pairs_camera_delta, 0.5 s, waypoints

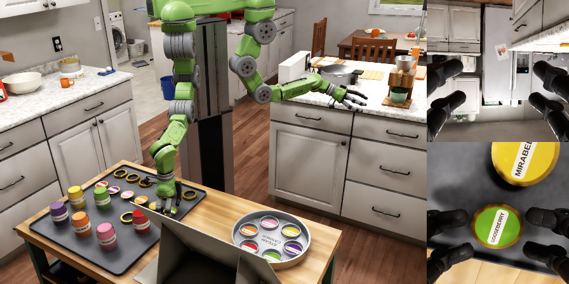R -160 256 1389, 5 88 47, 24 -46 85, 48, tips 18 -32 131, 18 32 131, -18 32 131, -18 -32 131. L 727 -186 1825, 88 44 -19, 40 -44 80, 67, tips 18 42 147, 18 -42 147, -18 -42 147, -18 42 147. Base. Camera 883, -5 -89 -46

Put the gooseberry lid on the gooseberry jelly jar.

R: position x=+0 y=+5 z=+3 rotation rx=-0.2 ry=+0.0 rz=+0.0 grip=-6 thumb thumb_x=+0 thumb_y=+5 thumb_z=+0 index index_x=+0 index_y=-5 index_z=+0 middle middle_x=+0 middle_y=-5 middle_z=+0 ring ring_x=+0 ring_y=+5 ring_z=+0 | L: position x=+0 y=+0 z=+0 grip=+1 thumb thumb_x=+0 thumb_y=+1 thumb_z=+0 index index_x=+0 index_y=+0 index_z=+0 middle middle_x=+0 middle_y=+0 middle_z=+0 ring ring_x=+0 ring_y=+0 ring_z=+0 | base forward=+0 left=+0 turn_left=+0.0
